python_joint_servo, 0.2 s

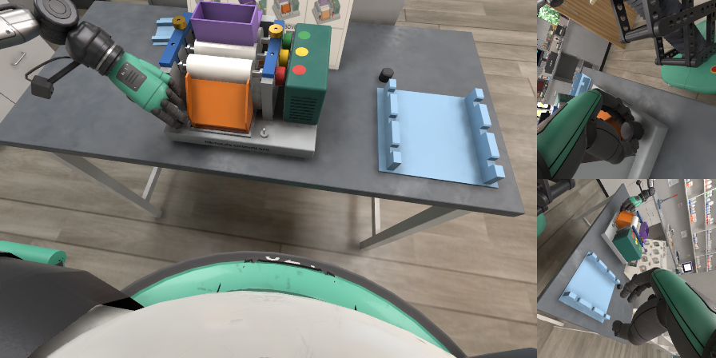R joints 147 114 -104 105 117 -98 -84, 332 -482 1123, 45 -4 -89, 16 99 3, 38, tips 15 21 124, 24 73 125, 6 73 125, -10 40 66, -21 39 60. L joints 84 78 -94 104 125 -66 -114, 408 273 889, 27 -15 -95, 50 86 1, 24, tips 15 -26 124, 23 -65 126, 6 -65 125, -10 -43 56, -22 -41 51. Torso joints 269. Base. Head 9 60. Camera 106 10 1299, 41 8 -91, 15 -99 -1
right.servo_j([2.564, 1.997, -1.820, 1.826, 2.049, -1.716, -1.470])
right.gripper.move(0.038)
right.move_thumb(0.015, 0.021, 0.124)
right.move_index(0.024, 0.073, 0.125)
right.move_middle(0.006, 0.073, 0.125)
right.move_ring(-0.010, 0.040, 0.066)
right.move_little(-0.021, 0.039, 0.060)
left.servo_j([1.462, 1.366, -1.649, 1.815, 2.189, -1.155, -1.993])
left.gripper.move(0.024)
left.move_thumb(0.015, -0.026, 0.124)
left.move_index(0.023, -0.065, 0.126)
left.move_middle(0.006, -0.065, 0.125)
left.move_ring(-0.010, -0.043, 0.056)
left.move_little(-0.022, -0.041, 0.051)
torso.move(0.269)
base.move(0.000, 0.000, 0.000)
head.move(0.152, 1.046)

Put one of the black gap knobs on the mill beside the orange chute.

right.move_thumb(0.015, 0.020, 0.124)
right.move_index(0.023, 0.074, 0.125)
left.servo_j([1.463, 1.365, -1.649, 1.813, 2.188, -1.155, -1.993])
left.gripper.move(0.027)
left.move_thumb(0.015, -0.025, 0.124)
left.move_index(0.024, -0.067, 0.126)
left.move_middle(0.006, -0.066, 0.126)
left.move_ring(-0.010, -0.041, 0.056)
left.move_little(-0.021, -0.041, 0.052)
